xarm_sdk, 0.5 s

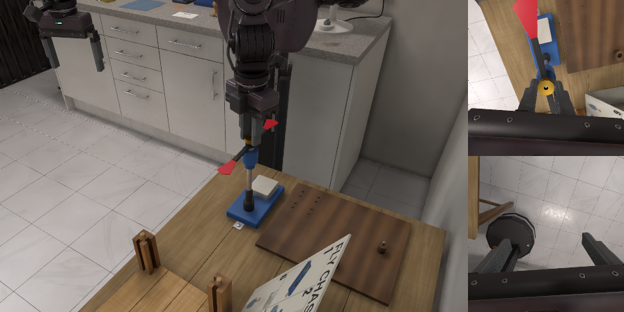R 415 -428 1125, 0 0 -100, 0 -100 0, 110. L 525 19 1037, -1 0 -100, 62 78 0, 24. Base. Camera 1183 109 1480, -79 -15 -60, -18 98 -1
right.set_servo_cartesian([414.7, -428.5, 1124.6, -179.9, 0.2, 0.0])
right.set_gripper_position(850)
left.set_servo_cartesian([525.4, 19.2, 1037.2, -179.9, -0.4, 141.4])
left.set_gripper_position(188)
base.move(0.0, 0.0, 0.0)

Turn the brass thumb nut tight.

left.set_servo_cartesian([525.7, 19.4, 1037.4, -179.7, -0.2, 78.1])
left.set_gripper_position(3)
base.move(0.1, 0.0, 0.0)
